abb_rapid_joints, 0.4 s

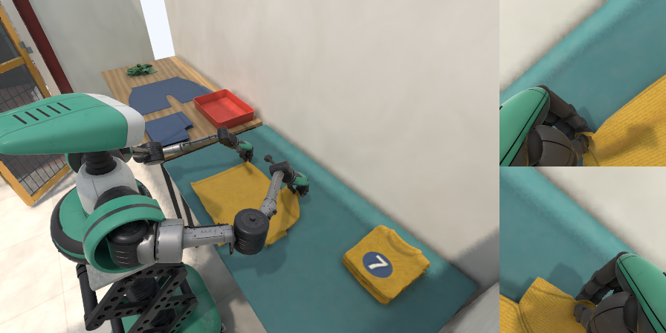R joints 85 27 -90 68 -127 56 -126, 676 -114 867, -1 0 -100, 100 -1 -1, 0, tips 14 47 120, 17 60 126, 3 56 124, -12 52 121, -27 54 109. L joints 45 29 -33 83 25 -68 28, 636 213 835, 2 0 -100, -100 -1 -2, 0, tips 13 -51 119, 19 -58 126, 3 -53 123, -12 -50 121, -28 -52 109. Torso joints 249. Base. Camera 96 -683 1717, 40 64 -66, 84 -54 -2
T_ROB_R: MoveAbsJ [85.4,26.6,-90.0,68.4,-126.7,56.5,-126.3], vmax, fine, tool0;
T_ROB_R: g_MoveTo 0.0;
T_ROB_R: Set_thumb [14.3,46.6,120.4];
T_ROB_R: Set_index [16.6,59.6,125.6];
T_ROB_R: Set_middle [3.4,55.6,123.9];
T_ROB_R: Set_ring [-12.4,51.6,121.5];
T_ROB_R: Set_little [-27.3,54.0,109.1];
T_ROB_L: MoveAbsJ [44.7,29.1,-33.4,83.3,25.4,-68.3,27.6], vmax, fine, tool0;
T_ROB_L: g_MoveTo 0.0;
T_ROB_L: Set_thumb [12.6,-50.8,119.2];
T_ROB_L: Set_index [18.9,-58.4,125.9];
T_ROB_L: Set_middle [2.6,-52.7,123.3];
T_ROB_L: Set_ring [-12.4,-50.3,121.4];
T_ROB_L: Set_little [-27.9,-52.0,109.1];
Set_torso [248.9];
Set_base [0.0,0.0,0.0];

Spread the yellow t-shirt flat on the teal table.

T_ROB_R: MoveAbsJ [87.1,32.1,-90.1,80.2,-128.8,61.0,-121.1], vmax, fine, tool0;
T_ROB_R: Set_thumb [19.6,69.6,107.2];
T_ROB_R: Set_index [19.3,37.4,116.4];
T_ROB_R: Set_middle [4.9,49.0,120.6];
T_ROB_R: Set_ring [-12.4,52.3,121.5];
T_ROB_L: MoveAbsJ [41.7,31.4,-32.5,89.7,24.1,-69.0,29.8], vmax, fine, tool0;
T_ROB_L: Set_thumb [18.8,-71.9,107.2];
T_ROB_L: Set_index [19.7,-36.4,116.8];
T_ROB_L: Set_middle [4.1,-46.1,120.1];
T_ROB_L: Set_ring [-12.4,-50.5,121.4];
T_ROB_L: Set_little [-27.8,-51.9,109.1];
Set_base [0.1,-0.1,0.0];
